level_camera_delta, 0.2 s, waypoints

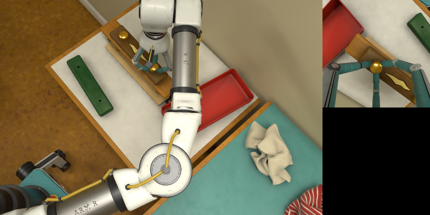R 7 881 438, 0 100 0, -77 0 64, 23, tips 0 -18 198, 16 10 199, -15 9 199. Camera 1018, 3 94 33, 100 -3 0

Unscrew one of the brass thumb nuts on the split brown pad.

R500499500501378500485t500512496i485490494m516491494
